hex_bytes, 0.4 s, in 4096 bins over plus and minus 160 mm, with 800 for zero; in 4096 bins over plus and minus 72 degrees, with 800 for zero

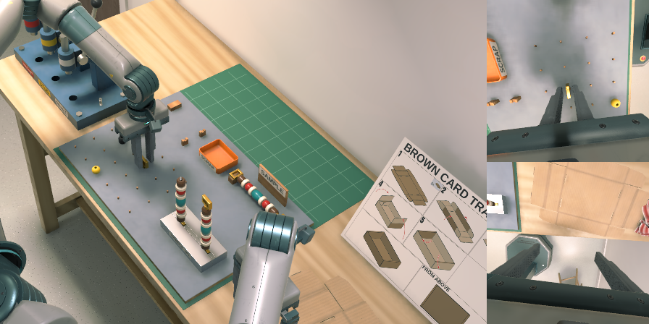R 97 1208 715, 0 100 0, 55 0 -84, 128. L -179 1439 1319, 0 100 0, -79 0 -61, 23. Base. Camera 1480, 4 74 68, 100 -5 0

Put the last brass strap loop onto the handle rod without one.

7FB8007FE80080080000080780580D806801800FF1800800800
